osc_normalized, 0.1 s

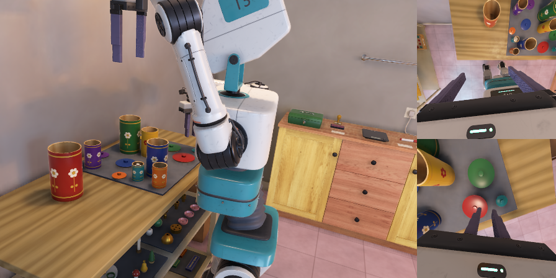R 332 -518 125, 0 0 -100, -63 -77 0, 31. L 359 98 554, 0 0 -100, 0 -100 0, 128. Base. Camera -73 972 676, 19 -92 -35, -97 -24 9

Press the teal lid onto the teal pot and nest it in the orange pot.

[-0.038, -0.107, -0.094, 0.005, 0.003, 0.001, 0.52, 0.000, 0.000, 0.000, 0.000, 0.000, 0.000, -1.00, 0.000, 0.000, 0.000]
